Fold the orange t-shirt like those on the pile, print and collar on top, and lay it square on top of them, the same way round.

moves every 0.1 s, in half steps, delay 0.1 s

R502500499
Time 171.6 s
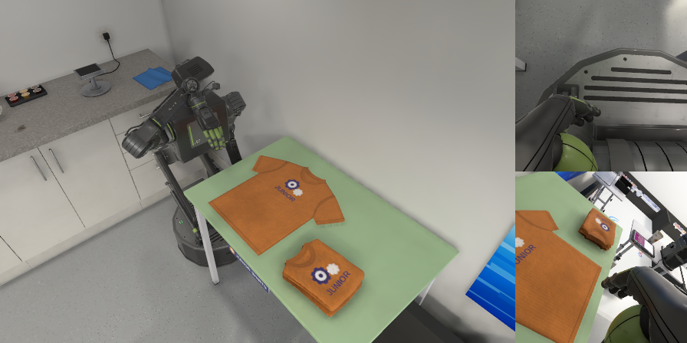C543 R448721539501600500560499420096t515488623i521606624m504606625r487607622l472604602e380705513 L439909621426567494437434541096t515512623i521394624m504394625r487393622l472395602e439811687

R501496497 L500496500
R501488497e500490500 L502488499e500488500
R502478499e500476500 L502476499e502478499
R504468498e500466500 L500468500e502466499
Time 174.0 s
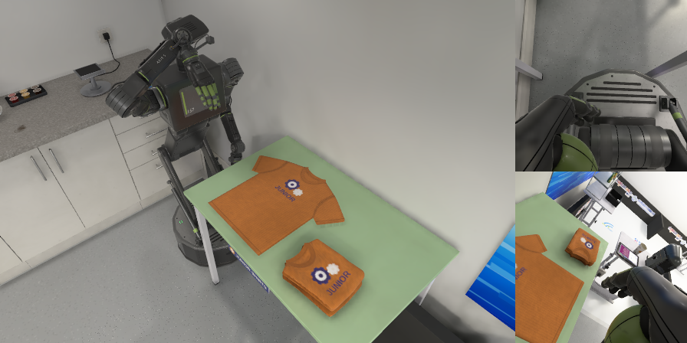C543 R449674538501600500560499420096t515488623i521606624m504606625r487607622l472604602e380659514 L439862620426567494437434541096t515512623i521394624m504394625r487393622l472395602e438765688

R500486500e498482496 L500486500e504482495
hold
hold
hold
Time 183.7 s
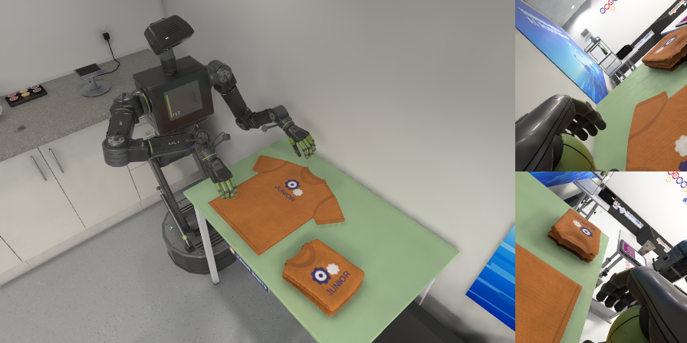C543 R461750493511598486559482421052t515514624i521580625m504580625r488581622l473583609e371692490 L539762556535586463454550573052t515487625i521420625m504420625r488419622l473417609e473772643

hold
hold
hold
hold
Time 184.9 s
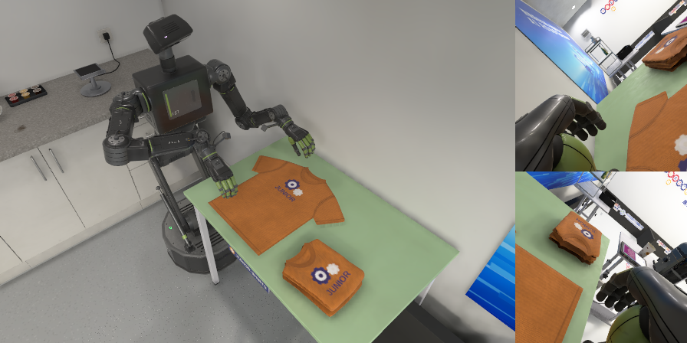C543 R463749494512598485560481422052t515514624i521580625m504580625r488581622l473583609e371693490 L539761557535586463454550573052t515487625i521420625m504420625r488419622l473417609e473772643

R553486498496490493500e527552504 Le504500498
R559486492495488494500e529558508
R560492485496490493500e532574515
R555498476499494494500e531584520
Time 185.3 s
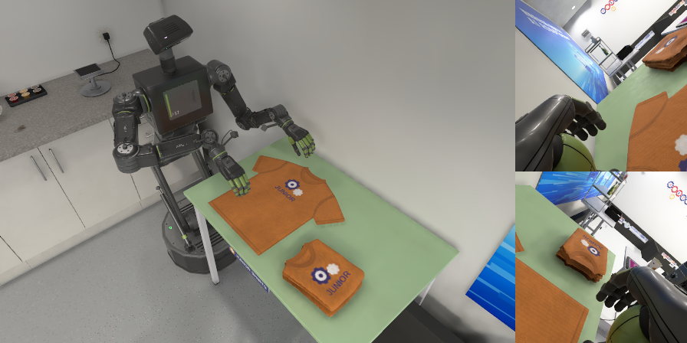C543 R476747493517597484565477428052t515514624i521580625m504580625r488581622l473583609e377703492 L539761557535586463454550573052t515487625i521420625m504420625r488419622l473417609e473772643

R546508467e531586527
R533524459e525588532
R517538453503504501500e521586537
R500558451507506505500e516584541
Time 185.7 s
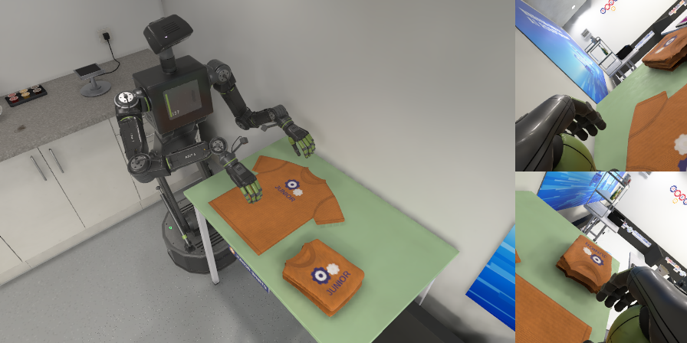C543 R485751485518597485565476428052t515514624i521580625m504580625r488581622l473583609e384721497 L539761557535586463454550573052t515487625i521420625m504420625r488419622l473417609e473772643

R486572455509506509500e514578545
R477580460508506512500e509570545
R471578470509506513500e507556539
R470570481510506511500e504544534
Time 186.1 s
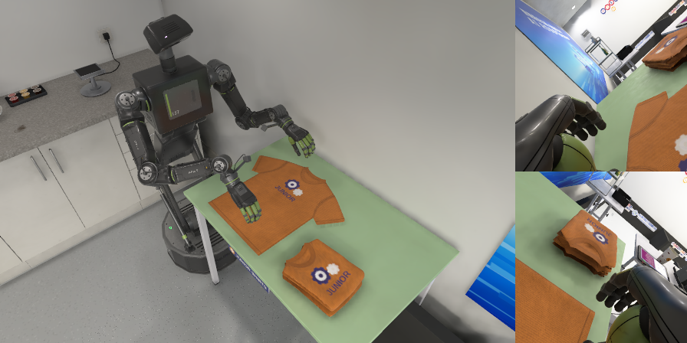C543 R482768475509599491564488424052t515514624i521580625m504580625r488581622l473583609e387738507 L539762557535586463454550573052t515487625i521420625m504420625r488419622l473417609e473772643

R477552489506504508500e502530526
R485532497503502505500e503518514
R493510499
hold
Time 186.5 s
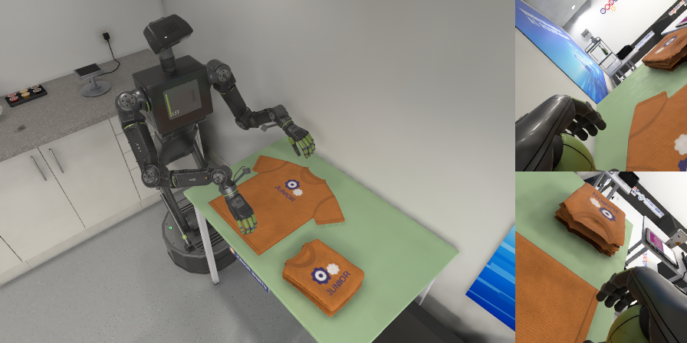C543 R478778474503600496562495422052t515514624i521580625m504580625r488581622l473583609e387745512 L539762557535586463454550573052t515487625i521420625m504420625r488419622l473417609e473772643

hold
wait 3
R496496500
hold
hold
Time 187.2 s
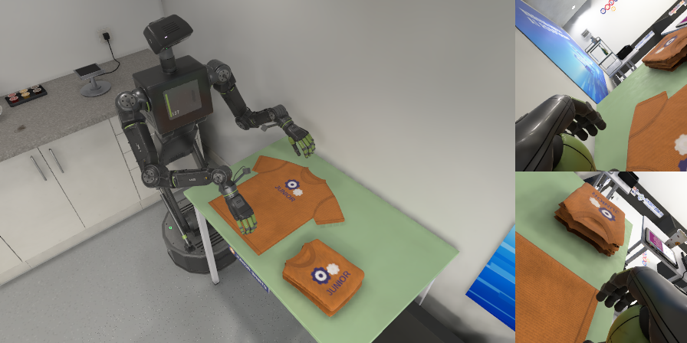C543 R478778473503600496562495422052t515514624i521580625m504580625r488581622l473583609e387746512 L539762557535586463454550573052t515487625i521420625m504420625r488419622l473417609e473772643

R496498502
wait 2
R497502499 L511502490505498504500
R499508498503500501500 L527510477509498509500
R501516497 L538522465514498513500
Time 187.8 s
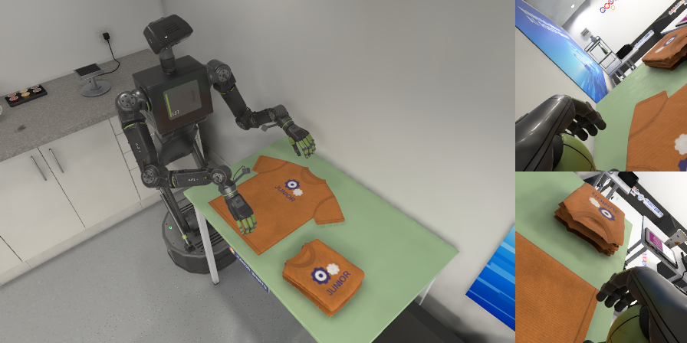C543 R477778473503600496562495422052t515514624i521580625m504580625r488581622l473583609e387746512 L540762556534587464453549574052t515487625i521420625m504420625r488419622l473417609e474772642

R503518496503500501500 L546530459518496518500
R501522497 L548536458519494520500
R500520496501500502500 L544540459519494520500
R498520496501500502500 L539546462519496520500
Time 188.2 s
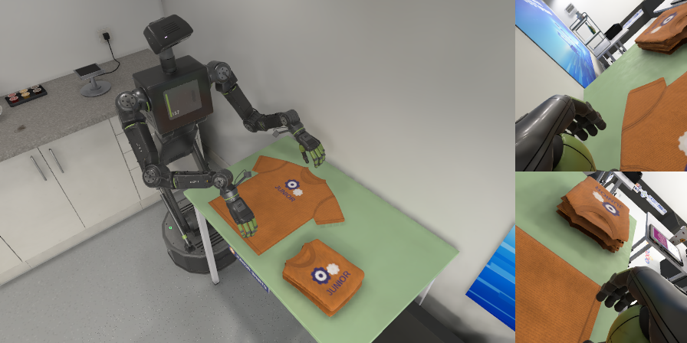C543 R478783472502600498562497422052t515514624i521580625m504580625r488581622l473583609e388746513 L550769548523595477446532577052t515487625i521420625m504420625r488419622l473417609e485767630

R501518497503500501500 L536550466519496520500
R501520497503500501500 L531556468518496518500
R500520496503500501500 L528560470518496518500
R498516496 L520552477514496515500
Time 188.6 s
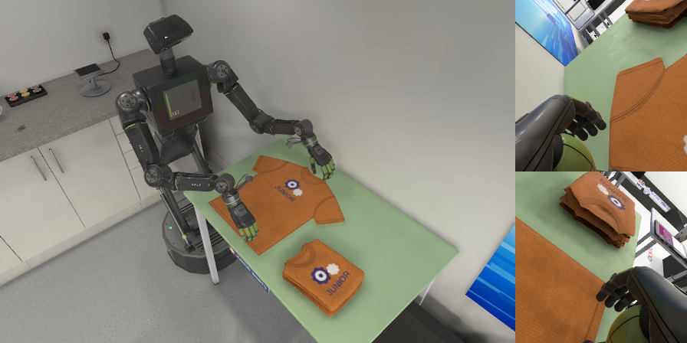C543 R479787472501600499562499422052t515514624i521580625m504580625r488581622l473583609e389746514 L558781540508599491440512579052t515487625i521420625m504420625r488419622l473417609e493760618

R499510498 L512538483509498509500
R498504501500500500500 L504520494505500504500
hold
hold
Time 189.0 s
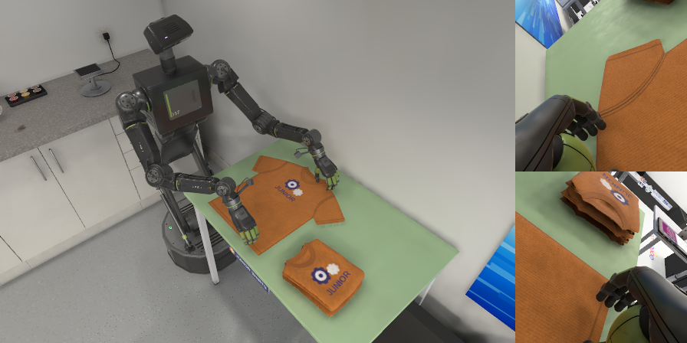C543 R479791471500600500562500422052t515514624i521580625m504580625r488581622l473583609e390746515 L562791537500600500438500579052t515487625i521420625m504420625r488419622l473417609e496755610

hold
hold
L497498499
R498502501 L496502500
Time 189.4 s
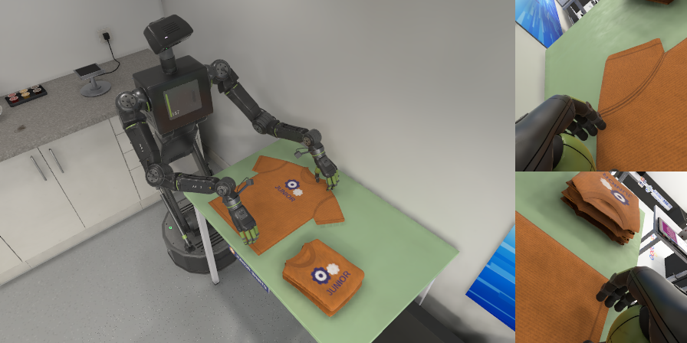C543 R479791471500600500562500422052t515514624i521580625m504580625r488581622l473583609e390746515 L562791537500600500438500578052t515487625i521420625m504420625r488419622l473417609e496755611

R497508504 L493506499
R496512505 L494510501
R496512502 L496512500
R496510502 L497510499
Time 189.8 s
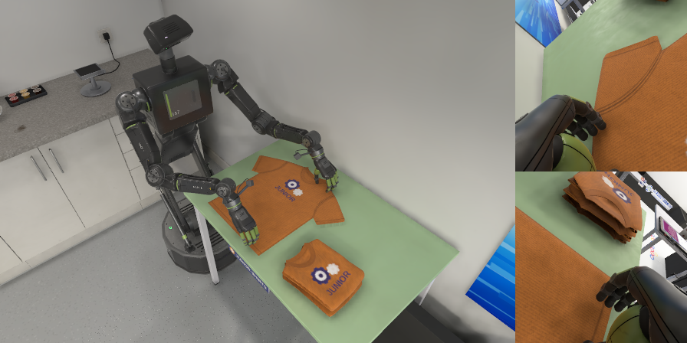C543 R479793472500600500562500422052t515514624i521580625m504580625r488581622l473583609e390747515 L561793537500600500438500578052t515487625i521420625m504420625r488419622l473417609e495755611

R496506502 L498506501
R498504501 L496506502
R498506501
R498506501 Lm500499501
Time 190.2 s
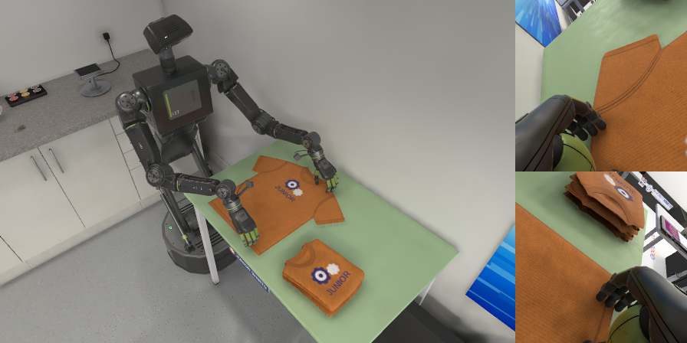C543 R479794472500600500562500422052t515514624i521580625m504580625r488581622l473583609e390747516 L561794537500600499438501578052t515487625i521420625m504420625r488419622l473417609e495756611

R497506499
hold
Rm500500501 Lt501499500
hold
Ri500500501m500501501
Li500500501
R496506502t501501500
Lt501499499
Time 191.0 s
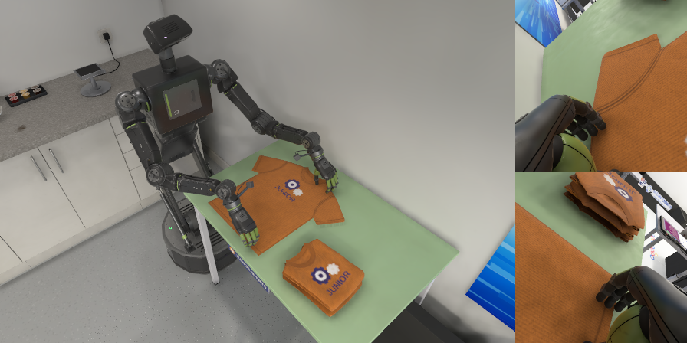C543 R479795472500600500562500422052t515513624i521580626m504580625r488581622l473583609e391747516 L561794537500600499438501579052t515487625i521420626m504420625r488419622l473417609e495755610

Rt500505500i500494500m500495500r500495500l500496500 Lt500495500i500505500m500505500r500505500l500504500
Li500506500
Rt500505500m500495500r500495500 Lt500495500m500505500r500505500l500504500
Rt500505500i500493499m500495500r500495500l500497500 Lt500496500i500507499m500505500r500505500l500504500
Ri500493499m500495500r500495500l500496500 Lt500496500i500507499m500505500r500505500l500504500
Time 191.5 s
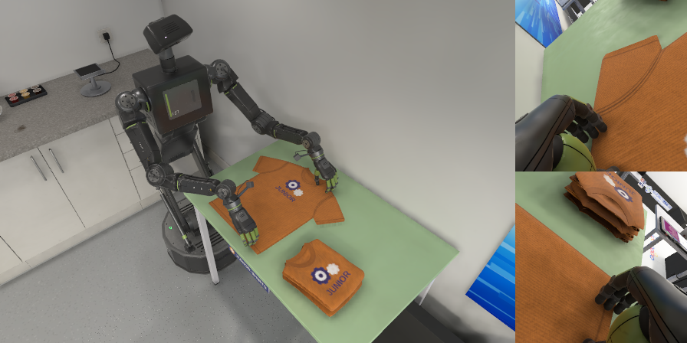C543 R479794472501600500562499422045t515516625i521576626m504575625r488577622l473579609e390747516 L561794536500600499438501578044t515483624i521424626m504424625r488424622l473421609e495755610

Rt500505500m500495500r500495500 Lt500496500i500507500m500505500r500505500l500504500
Ri500495500m500495500r500495500l500496500 L496508502t500496500m500505500r500505500l500504500
Rt500505500i500496500m500495500r500495500l500496500 Lt500495500i500504500m500505500r500505500l500504500
Rt500506500i500496500m500495500r500495500l500496500 Lt500495500i500506500m500505500r500505500l500504500
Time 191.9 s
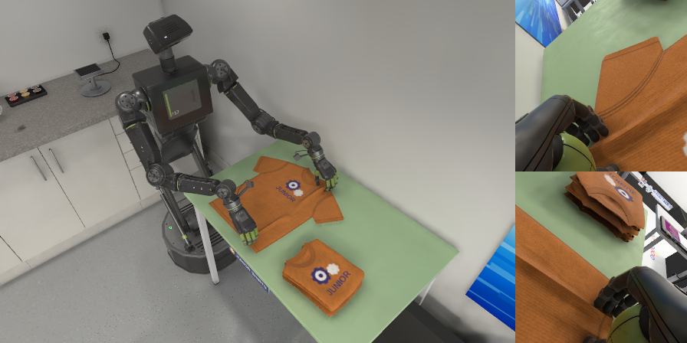C543 R479795472500600500562500422035t515519625i521569625m504569625r488571622l473575609e391747516 L561794536500600499438501578035t515481624i521431626m504430625r488430622l473426609e495755610

Ri500496500m500496500r500495500l500496500 L497506504t500495500i500506500m500505500r500505500l500504500
Rt500506499i500496500m500496500r500495500l500496500 Lt500494500i500505500m500505500r500505500l500505500
Rt501507499i500496500m500496500r500495500l500495500 Lt500494500i500506500m500505500r500505500l500505500
Ri500495500m500496500r500495500l500495500 Lt500494500i500506500m500505500r500505500l500505500
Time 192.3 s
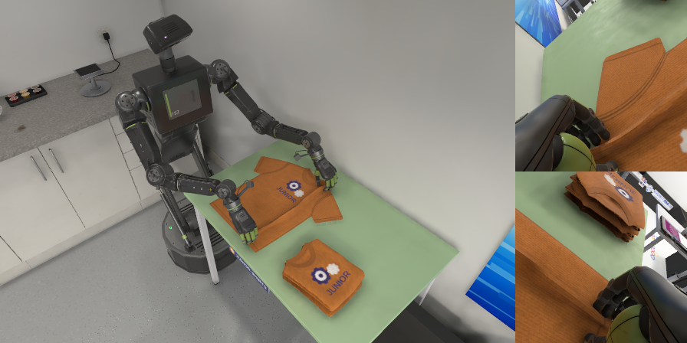C543 R479795472500600500562500422026t514523625i521564625m504564625r488565622l473570609e391747516 L561794536500600499438501579025t515476625i521436626m504436625r488436622l472431609e495755610

Rm500496500r500495500l500495500 Lt500494500i500506500m500505500r500505500l500506500
Rt500504500i500496500m500496500r500495500l500494500 Lt500494500i500506500m500505500r500505500l500506500
Ri500495500m500496500r500494500l500494500 Lt500494500i500506500m500505500r500505500l500506500
Rt500504500m500496500r500494500l500494500 Lt500493499i500506499m500505500r500505500l500506500
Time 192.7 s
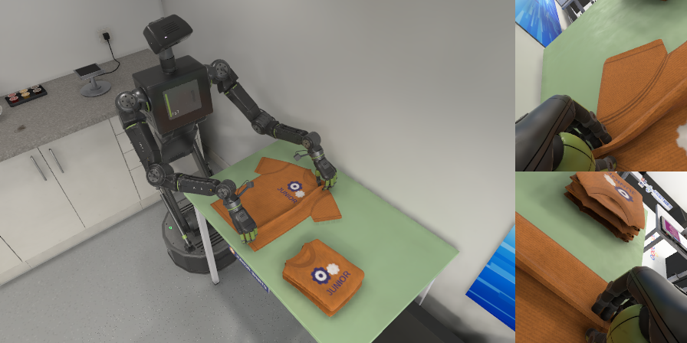C543 R479795472500600500562500422016t515528624i521560625m504559625r488559622l472564610e391747516 L561794536500600499438501578013t515471625i521443626m504442625r488442622l472438609e495755610

R496508500t500504500i500495500m500496500r500494500l500494500 Lt500493499i500507499m500505500r500505500l500506500
Rt500505500i500495500m500496500r500494500l500494500 Lt500493500i500506499m500505500r500505500l500506500
Rt500505500i500495500m500496500r500494500l500494500 Lt500494500i500506499m500505500r500506500l501506500
Rt500506500i500494499m500496500l500494500 L496508502t500498500m500505500r500505500l501506500
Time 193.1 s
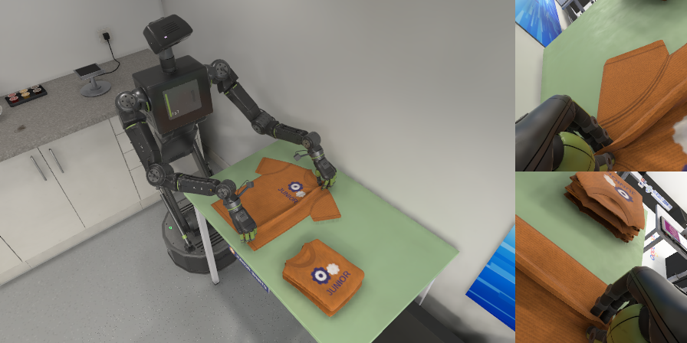C543 R479795472501600500562500422009t515531624i521555626m504554625r488552622l472556610e391747516 L561794537500600499438501578003t515466625i521449626m504448625r488448622l472445610e495755610

R494506501t500506500i500493499m500496501l500494500 Lt501488496i499507497m500503498
Rt500506500m500496501 L497508504t503471488i498516493m500507496
R496508500t500509497m500498499 Lt506457478i497523489m501510494
R496508500t502527490i498485494m500493496 L497506504t507454474i497526486m501512493
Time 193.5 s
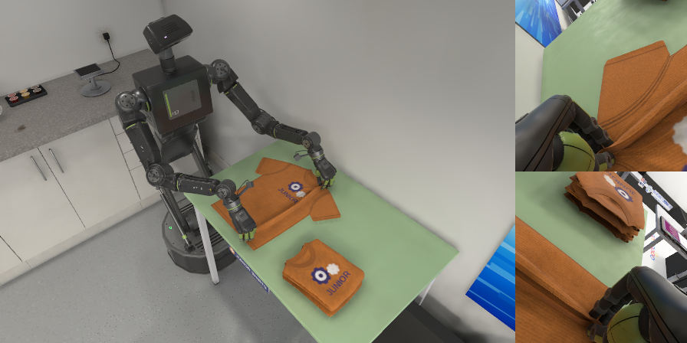C543 R479794472501600500562500422002t515534625i521551626m504550626r488547622l472549610e391747516 L561794536500600499438500579001t515465625i521450626m504450625r488453622l473451610e495755610

Rt505541479i497477489m501489493
Rt506544476i498474487m501488493
hold
Rm501488493 L496506502
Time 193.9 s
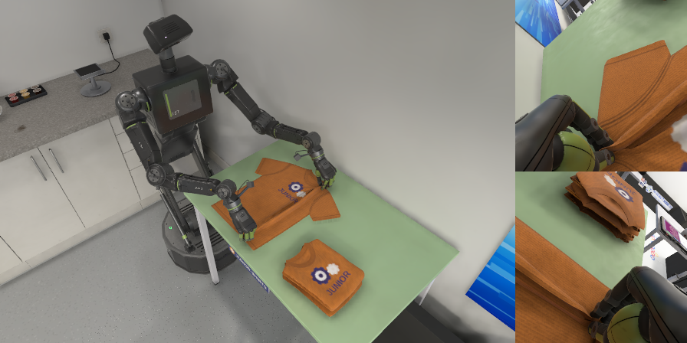C543 R479794472500600500562500422000t515537625i521551626m504549625r488547622l472549610e391747516 L561794537500600499438500579000t515464625i521450626m507449625r488453622l473451610e495755610

Rm499487493
hold
L496508502
R496506500
hold
L496506502
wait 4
L496508502
hold
hold
L496506502
R496508500
hold
hold
R494506501
L496508502
hold
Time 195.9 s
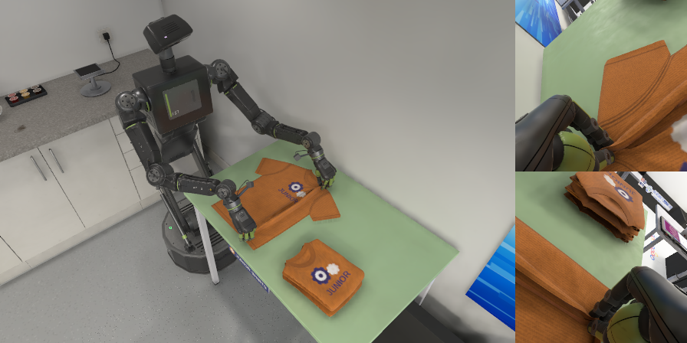C543 R479794472501600500562500422000t516537625i521551626m505550626r488547622l472549610e391747516 L561794537500600499438501579000t515464625i521450626m507449625r488453622l473451610e495755610

hold
R496496500 L496496502
R496482500 L496482502499498498500
R495460498497500499500 L497462499498498496500
R496442497494500496500t505542475 L497444499497500495500
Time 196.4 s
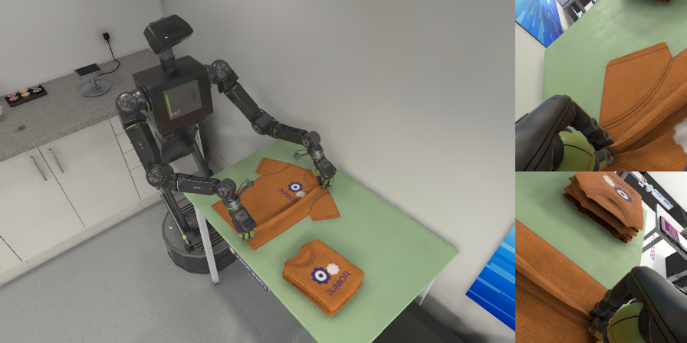C543 R479792471500600500562500422000t516537625i521551626m505550626r488547622l472549610e390747516 L561792536501600499437501578000t515464625i521449626m507449625r488453622l473451610e495756611

R496436497493502495500 L499434498495500496500
R498436496495500494500 L498436496494500496500
R500438496493500495500 L499438494493500495500
R501440493493500495500 L500440491492500493500
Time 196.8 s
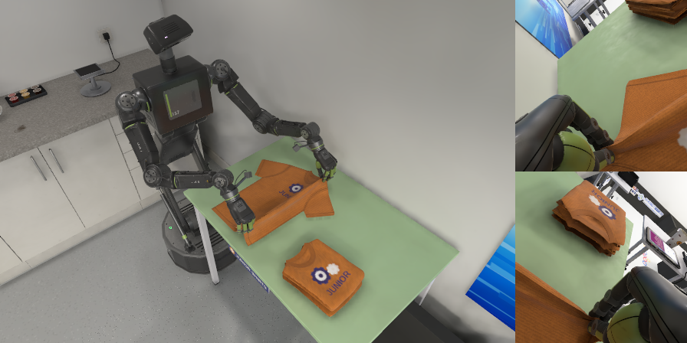C543 R479779470504600495562494422000t516537624i521551626m505550626r488547622l472549610e389746513 L561779536504600495438506578000t515464625i521449626m507449625r488453622l473451610e496755611

R501440493492500493500 L502438490491500491500t506456475
R502438490489500492500 L502438490489500492500
R503440487489500492500 L504440489489500492500
R503442487488500490500 L504442487488500490500
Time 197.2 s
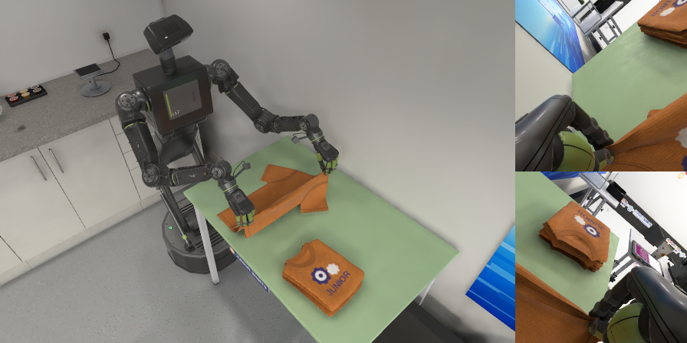C543 R481766468509599488561485422000t516538624i521551626m505550626r488547622l472549610e388743511 L562766533510599488438516577000t515463625i522449626m507449625r488453622l473451610e498753610

R503442485486500489500e497482486 L503442485487500488500
R503446485486500489500 L503446485488500490500
R503458487489500492500 L503456487489500492500
R503470492493500495500 L501470493492500493500
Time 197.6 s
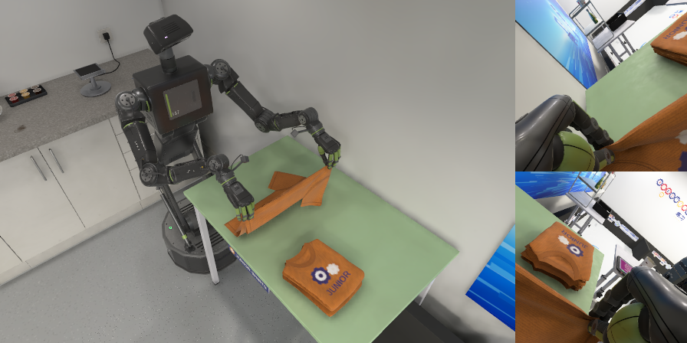C543 R482754464516596478560473425000t516538624i521551626m505550626r488547622l472549610e388740508 L564754529517596479440527575000t515463625i522449626m507449625r488453622l473451610e499751609

R501482497495500496500 L501484497
L499492498497500499500
hold
R496498500 L496498502
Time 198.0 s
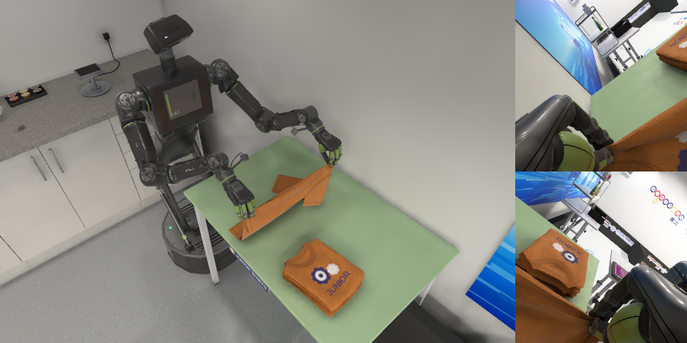C543 R483751464519595476559469425000t516538624i521551626m505550626r488547622l472549610e388739508 L565751528519595476440531574000t515463625i522449626m507449625r488453622l473451610e499751608

L496498502
hold
L496496502
R496500500 L494494501
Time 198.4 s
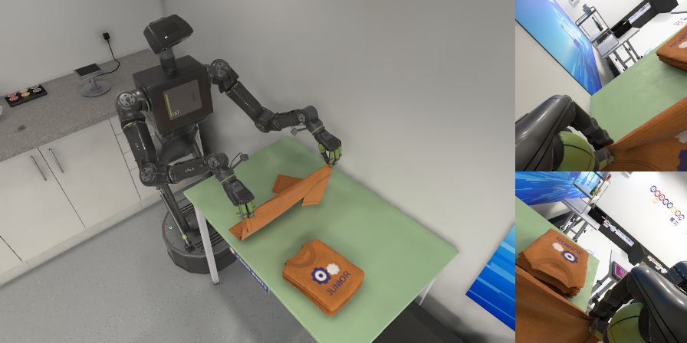C543 R483751464519595476559469425000t516538624i521551626m505550626r488547622l472549610e388739508 L565752528519595476440531574000t515463625i522449626m507449625r488453622l473451610e499751608

hold
hold
hold
hold
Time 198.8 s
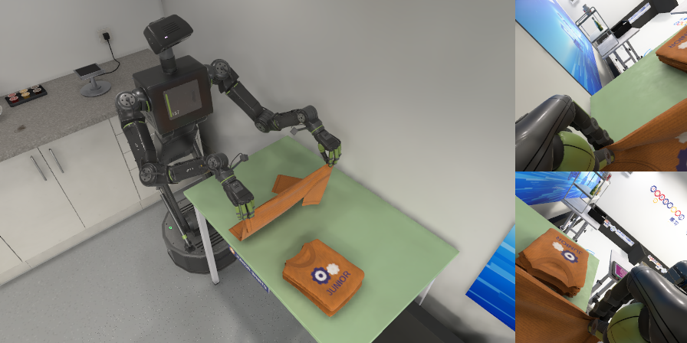C543 R483752463519595476559469425000t516538624i521551626m505550626r488547622l472549610e387739508 L564751528519595476440531574000t515463625i522449626m507449625r488453622l473451610e499751608

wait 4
R499486498499500498500 L499486498499500498500
R499472494496500497500 L502472495495500496500
R502458490493500495500 L502458490493500495500
R502448486492500493500 L504448487492500493500
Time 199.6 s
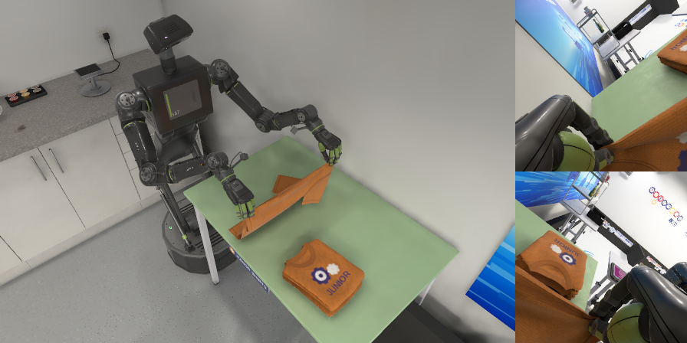C543 R483749463520595475559468426000t516538624i521551626m505550626r488547622l472549610e388738507 L565749528521595475441532574000t515463625i522449626m507449625r488453622l473451610e499750608

R504440482491500491500 L504440482491500491500
R506438481489500492500 L505436479489502492500
R506438481488498490500 L507436478489502492500
R507436478488498490500 L508438480488500490500
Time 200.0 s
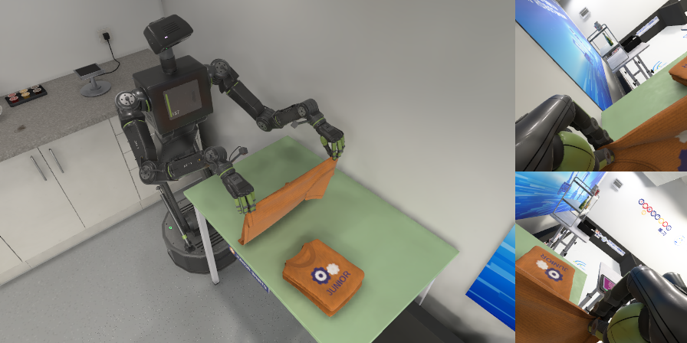C543 R485737459525592468557460428000t516538624i521551626m505550626r488547622l472549610e389734506 L567737524525591468443541572000t515463625i522449626m507449625r488453622l473451610e501746604

R507436478488500490500 L507438478488500490500
R509436478488500490500 L509438478488500490500
R509440478488500490500e511468490 L511440477488500490500
R511440477488500490500 L511440477487500491500
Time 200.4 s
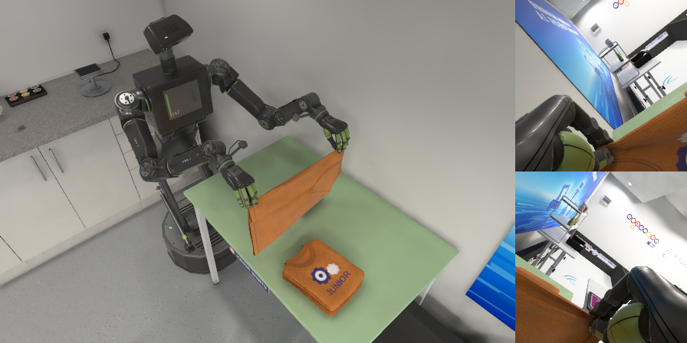C543 R487723453531586461554450432000t516538624i521551626m505550626r488547622l472549610e391729504 L569723518532586461447550568000t515463625i522449626m507449625r488453622l473451610e503740600

R510442475488500490500 L510440475487500491500
R511442474488500490500 L511442474488500490500
R511444474488500490500 L511444474488500490500
R510450475488500490500 L511450477488500490500
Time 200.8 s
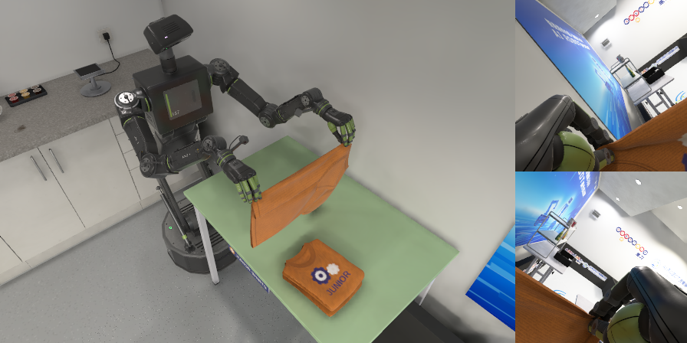C543 R491711447537580454550440437000t516538624i521551626m505550626r488547622l472549610e394722502 L573711512537580453450560563000t515463625i522449626m507449625r488453622l473451610e505734595

R508462480491500491500 L508462480492500493500
R505472488493500495500 L504472487493500495500i496527486
R502484495 L500482496
R497494499
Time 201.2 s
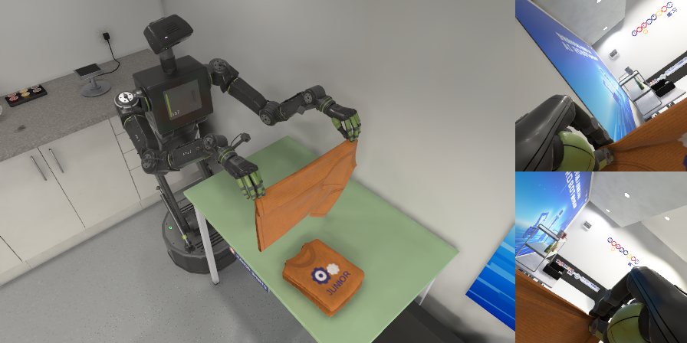C543 R494702443542575448547434442000t516538624i521551626m505550626r488547622l472549610e396718502 L576702507541575448454566559000t516463625i522449626m507449625r488453622l473451610e506729592

L496496502
hold
hold
hold
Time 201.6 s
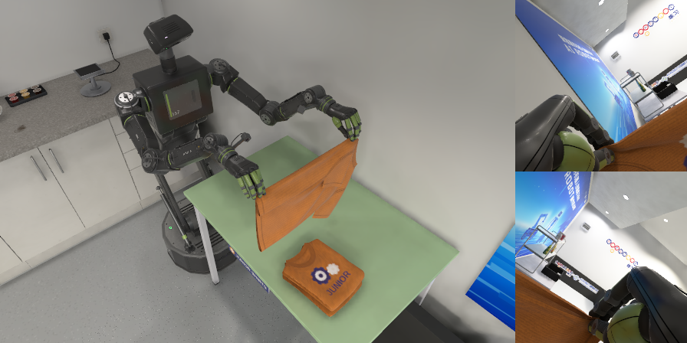C543 R494702442542575448547433442000t516538624i521551626m505550626r488547622l472549610e397717502 L576702507541574447454567558000t516463625i522449626m507449625r488453622l473451610e506729592

hold
hold
hold
hold
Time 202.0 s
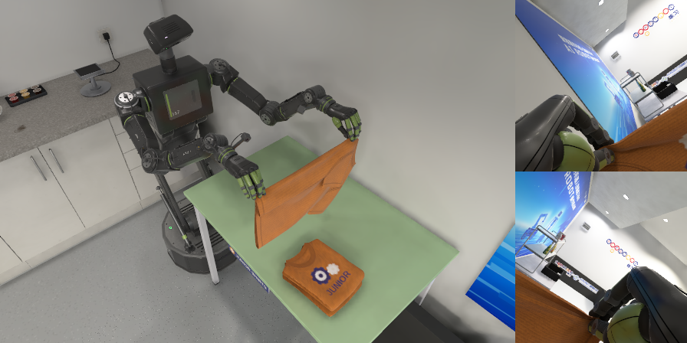C543 R494702442542575448547433442000t516538624i521551626m505550626r488547622l472549610e397717502 L576702507541574447454567558000t516463625i522449626m507449625r488453622l473451610e506729592

hold
hold
hold
hold
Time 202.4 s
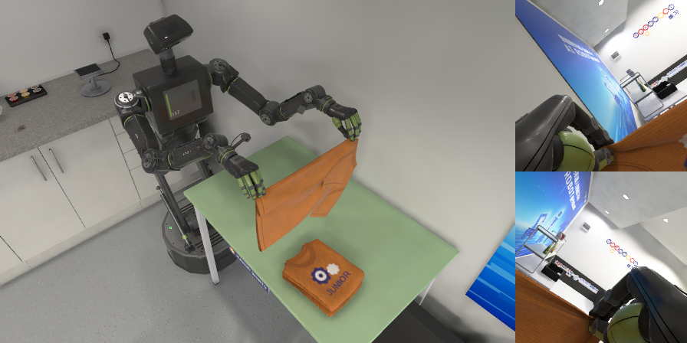C543 R494702442542575448547433442000t516538624i521551626m505550626r488547622l472549610e397718502 L576702507541574447454567558000t516463625i522449626m507449625r488453622l473451610e506729592

hold
hold
hold
hold
